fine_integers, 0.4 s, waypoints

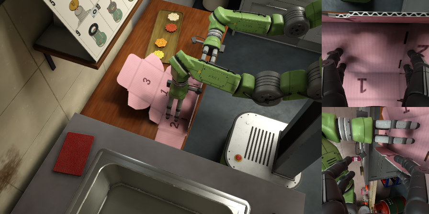R 446 144 942, -5 95 -30, 10 -30 -95, 86, tips 18 -55 147, 18 47 147, -18 56 147, -18 -56 147. L 512 258 835, 1 0 -100, -5 100 0, 126, tips 18 75 146, 18 -75 146, -18 -75 146, -18 74 147. Base. Camera 342 874 1831, 19 -49 -85, -93 -37 0
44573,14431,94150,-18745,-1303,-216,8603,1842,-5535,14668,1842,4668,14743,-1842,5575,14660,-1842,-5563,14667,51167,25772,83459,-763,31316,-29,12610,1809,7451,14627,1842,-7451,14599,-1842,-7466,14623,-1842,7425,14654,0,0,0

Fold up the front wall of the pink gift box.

50651,9926,94878,-18921,-1327,-760,9452,1842,-5539,14665,1842,5468,14643,-1842,5557,14619,-1842,-5537,14627,50897,25686,82417,-647,31418,-23,11857,1816,7149,14828,1842,-7172,14702,-1842,-7290,14711,-1842,7185,14746,3,-10,1
